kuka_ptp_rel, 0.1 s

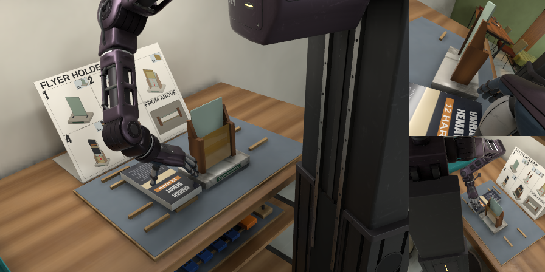R joints 50 43 -116 92 82 -72 -125, 210 -246 81, -3 -18 -98, -100 -7 4, 81, tips 12 -10 103, 18 90 104, 3 90 105, -11 90 102, -23 86 87. Torso joints 925. Base. Camera 359 548 634, -25 -84 -49, -94 33 -8

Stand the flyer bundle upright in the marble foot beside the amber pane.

PTP_REL {A1 0.50, A2 0.21, A3 -1.18, A4 0.99, A5 -2.53, A6 -0.14, A7 -4.36}
